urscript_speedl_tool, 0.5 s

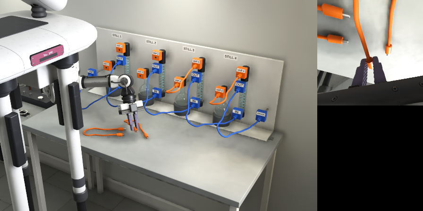R -108 942 1669, 19 90 -38, 90 0 43, 14. Base. Camera 999, 0 44 90, 100 -1 0

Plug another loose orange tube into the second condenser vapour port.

speedl(in_tool([-0.047, 0.006, -0.137, -0.36, 0.22, -0.56]), a=5)
rq_move(255)
set_base([0.000, 0.000, 0.000])
